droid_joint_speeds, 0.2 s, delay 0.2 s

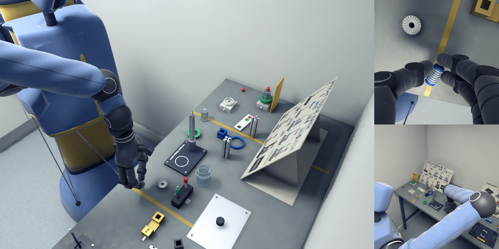R joints 136 16 -125 120 -51 20 -116, 663 4 66, 16 3 -99, 57 -82 7, 6, tips 0 -16 176, 15 9 177, -15 17 178. Torso joints 458. Base. Camera 1252 -192 899, -60 40 -70, 56 83 -1

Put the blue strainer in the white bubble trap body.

[0.05, 0.11, -0.07, 0.32, 0.01, -0.87, 0.16, 1.00, 0.000, 0.000, 0.000, 0.000, 0.000, 0.000, 0.000, -0.009, 0.000, 0.000, 0.000, 0.000, 0.00]
